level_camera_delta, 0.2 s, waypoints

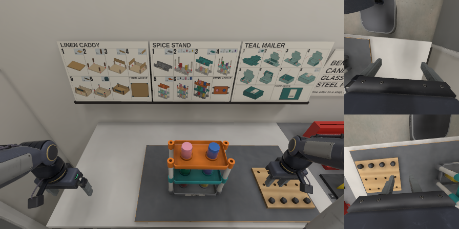R 404 622 298, -1 100 0, -100 -1 0, 40. L -347 570 243, 0 100 0, -100 0 0, 110. Base. Head 0 41. Camera 788, 0 66 75, 100 0 0

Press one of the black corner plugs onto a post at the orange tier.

R526544492501500499500 L500500500500500500500 E499500
